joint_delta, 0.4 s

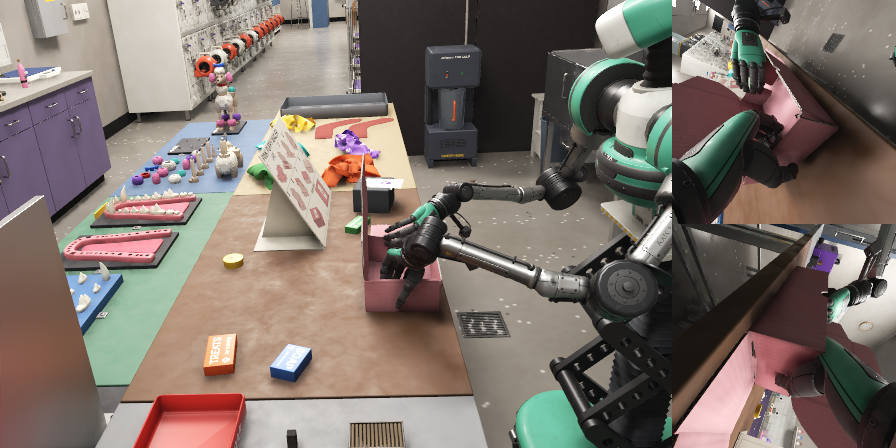R joints 14 24 -20 107 45 -34 -93, 578 -107 849, 90 -4 -43, 6 100 2, 0, tips 15 41 125, 21 54 126, 4 54 125, -13 52 121, -27 51 110. L joints 45 26 -32 82 70 -73 -78, 577 105 834, 35 -5 -94, 8 100 -2, 41, tips 16 -21 124, 21 -78 125, 4 -75 125, -13 -74 121, -27 -75 110. Torso joints 243. Base. Camera 663 1177 1476, 4 -92 -40, -100 -2 -5

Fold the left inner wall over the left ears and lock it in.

R504499498492503497501500t503523490i499489495m501494497r501497499l500500500 L509495483487471508498491t500496499i500506500m500503500r500504500l500504500 B500500500
